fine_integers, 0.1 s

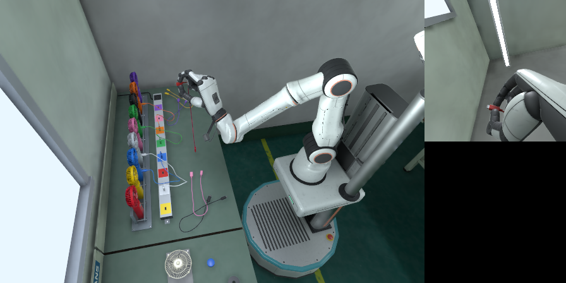R 594 -287 519, 70 -72 2, -18 -14 97, 0, tips 24 53 153, 26 81 157, 9 64 89, -14 61 79, -31 59 72. Base. Camera 663 539 1137, -15 -62 -77, -97 25 -1
59405,-28704,51873,15416,4316,7878,0,2433,5328,15315,2572,8064,15659,933,6423,8893,-1423,6062,7927,-3110,5929,7243,0,0,0

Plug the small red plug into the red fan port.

60660,-27637,48244,17032,3691,7877,0,2641,6530,14744,2783,6829,15011,933,6363,8923,-1463,6032,7906,-3030,5895,7299,-15,-15,0
